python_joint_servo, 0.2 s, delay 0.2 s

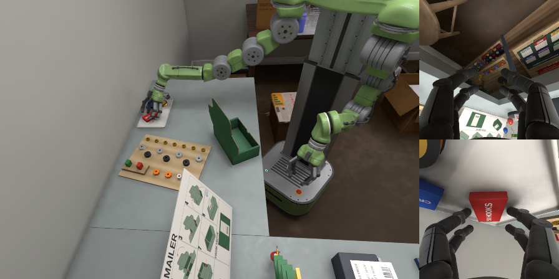R joints 51 49 0 43 54 -78 -122, 612 -657 30, 64 -3 -76, 5 100 0, 62, tips 18 -39 147, 18 39 146, -18 39 146, -18 -39 147. L joints -5 -36 47 110 138 119 53, 430 175 42, 41 -1 -91, 2 100 0, 40, tips 19 28 146, 18 -28 146, -18 -28 147, -18 28 147. Torso joints 615. Base. Camera 1004 336 852, -43 -53 -73, -71 69 -8
right.servo_j([0.884, 0.851, 0.005, 0.755, 0.936, -1.367, -2.126])
right.gripper.move(0.062)
right.move_thumb(0.018, -0.039, 0.147)
right.move_index(0.018, 0.039, 0.146)
right.move_middle(-0.018, 0.039, 0.146)
right.move_ring(-0.018, -0.039, 0.147)
left.servo_j([-0.081, -0.631, 0.815, 1.925, 2.408, 2.082, 0.916])
left.gripper.move(0.040)
left.move_thumb(0.019, 0.028, 0.146)
left.move_index(0.018, -0.028, 0.146)
left.move_middle(-0.018, -0.028, 0.147)
left.move_ring(-0.018, 0.028, 0.147)
torso.move(0.615)
base.move(0.000, 0.000, 0.000)

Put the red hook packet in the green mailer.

right.servo_j([0.882, 0.852, 0.001, 0.753, 0.931, -1.360, -2.131])
right.gripper.move(0.039)
right.move_thumb(0.018, -0.026, 0.147)
right.move_index(0.018, 0.027, 0.146)
right.move_middle(-0.018, 0.026, 0.146)
right.move_ring(-0.018, -0.026, 0.147)
left.servo_j([-0.083, -0.629, 0.815, 1.923, 2.406, 2.084, 0.917])
